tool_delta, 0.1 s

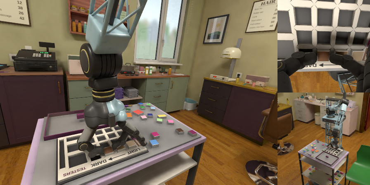R -73 300 348, 7 100 3, 86 -8 50, 25, tips 0 -26 158, 30 108 170, 0 22 160, -30 113 166. Base. Camera 329, 2 28 96, 100 -8 0

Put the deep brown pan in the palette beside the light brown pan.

R500500500500500500504t500499500i500507495m500504500r500501499 B500500500
